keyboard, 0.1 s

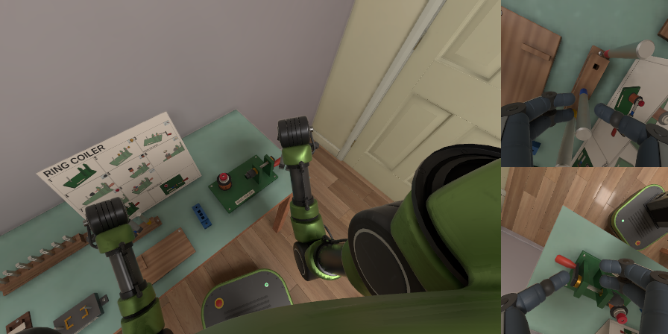R 133 637 440, 1 100 0, -28 0 -96, 37, tips 0 -27 129, 12 27 131, -12 27 131. L -408 722 218, -1 100 0, -85 -1 52, 25, tips 0 21 129, 12 -20 131, -12 -20 131. Base. Camera 792, 0 84 54, 100 0 0

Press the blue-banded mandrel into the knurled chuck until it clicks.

L> f1 x1
